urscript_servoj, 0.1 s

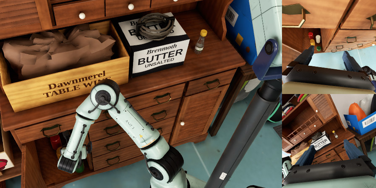R joints -24 -50 -8 133 42 31 130, 207 -131 1016, 71 69 -14, 61 -70 -37, 94. L joints 74 31 -42 125 93 78 27, -63 558 570, 63 26 -73, 48 -87 9, 94. Torso joints 171. Camera -551 139 1763, 58 19 -79, 39 -92 7
servoj([-0.4250, -0.8785, -0.1315, 2.3193, 0.7332, 0.5374, 2.2753]) # right
rq_move(0) # right
servoj([1.2850, 0.5335, -0.7311, 2.1742, 1.6181, 1.3670, 0.4707]) # left
rq_move(0) # left
set_torso([0.171])

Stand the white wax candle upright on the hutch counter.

servoj([-0.4250, -0.8790, -0.1319, 2.3207, 0.7333, 0.5360, 2.2746]) # right
servoj([1.3680, 0.7376, -0.5603, 2.0571, 1.8236, 1.2734, 0.3582]) # left
